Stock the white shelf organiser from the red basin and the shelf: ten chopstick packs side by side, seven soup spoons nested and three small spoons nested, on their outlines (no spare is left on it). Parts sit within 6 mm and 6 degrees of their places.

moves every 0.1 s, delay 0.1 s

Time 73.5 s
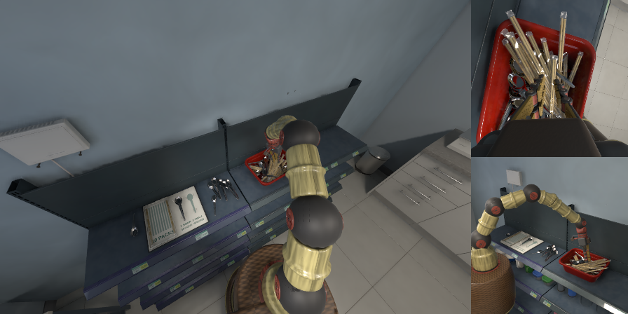C549 R570706424530595508572484432020e548578333

R496485498
R498493500
R500497500
hold
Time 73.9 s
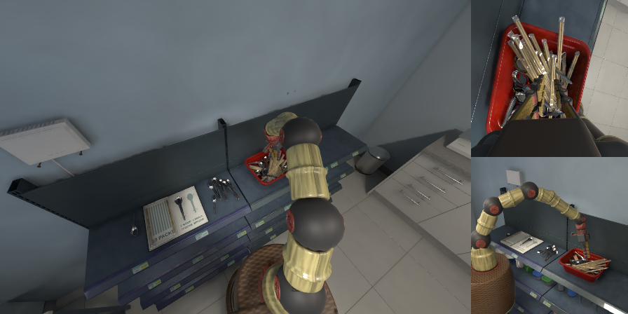C549 R569703424530595508572483432020e547576332

hold
hold
hold
R500498498
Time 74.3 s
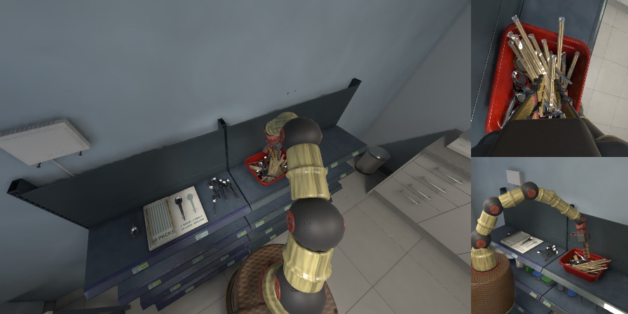C549 R569703424530595508572483432020e547576332

hold
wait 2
R500498499499495501540
R501499500498489502540
R502499501496481503540
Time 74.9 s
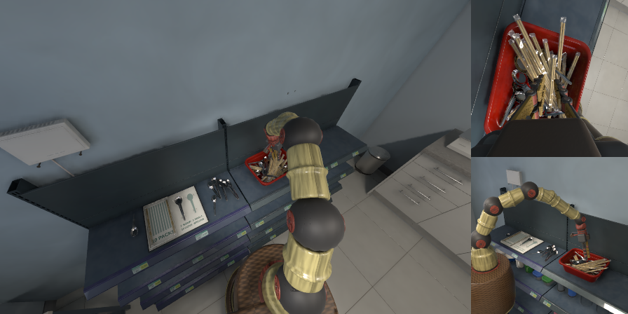C549 R569703424528596508577483438020e548576331

R502499501495476504540
R502500502494472505540
R502501502494471505540
R503500502494470506540
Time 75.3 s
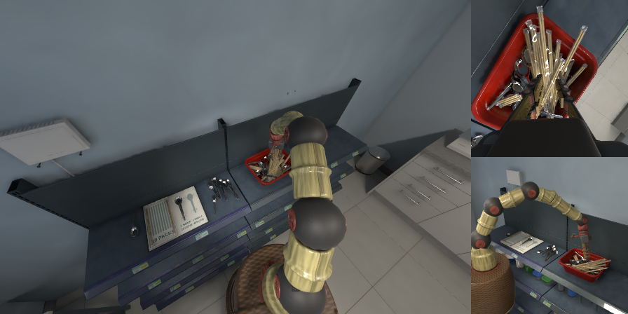C549 R570703425518598509595485473037e551576332

R503500502494469506540
R503499502494469505540
R502500502494470505540
R501499502494472505540
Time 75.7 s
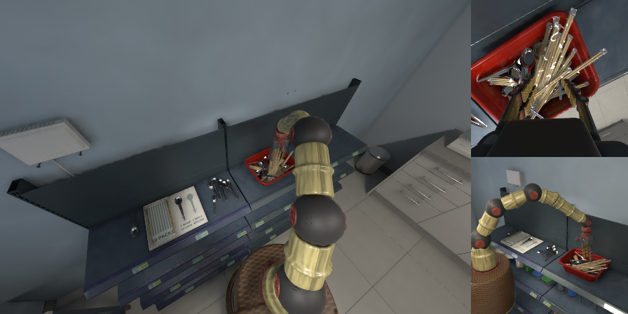C549 R571704427507600505598493517073e556578335

R502500501495475504538
R501499500497481503500
R500499499498487502500
R500497499499493501500
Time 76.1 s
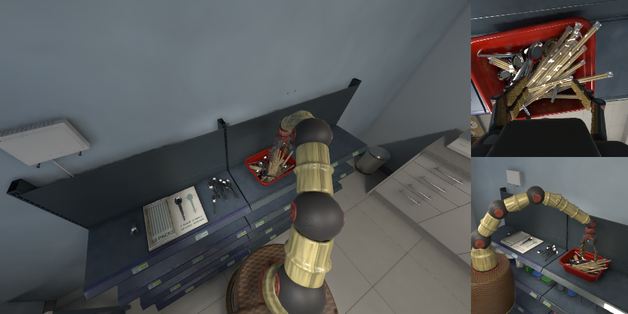C549 R572704427501600501589499545108e558581337

hold
hold
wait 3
R498499499
hold
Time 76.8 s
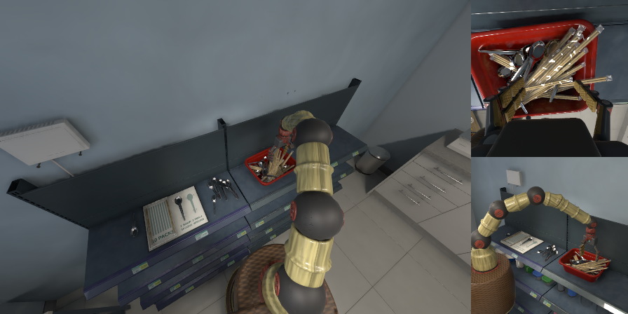C549 R572704428500600500588500547110e558581337

hold
hold
R494500498499505499460
R487503498497511498460
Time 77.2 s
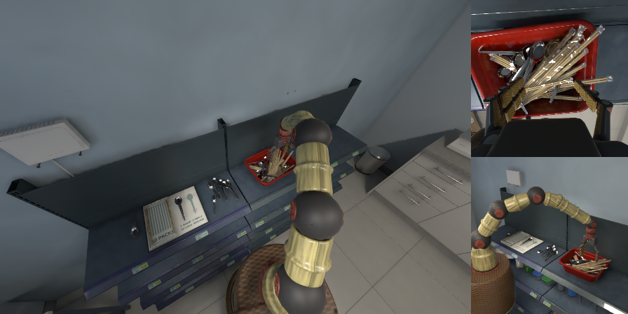C549 R572705428500600500589500546110e558582338

R478507498495517497460
R472509499494521495500
R471510498494523495460
R473509498494522495460
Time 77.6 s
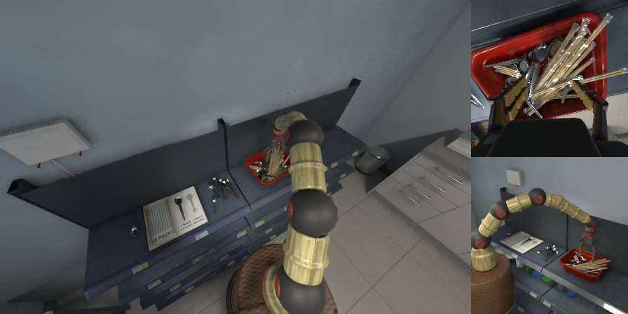C549 R563708428505600492598497522095e551587342

R479506497495518497460
R486504497497512498460
R493500498499506499460
R498499498500502500460
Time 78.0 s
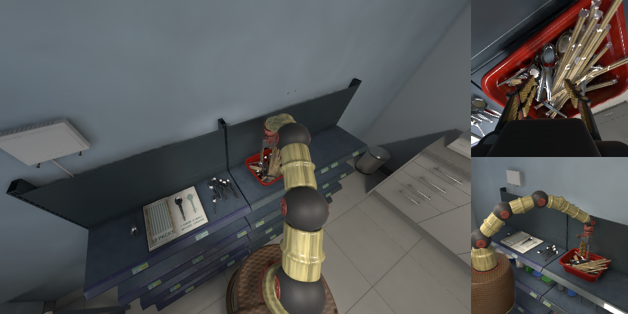C549 R555712427507599484600493499059e548591345

R500498499500500500468
hold
hold
hold
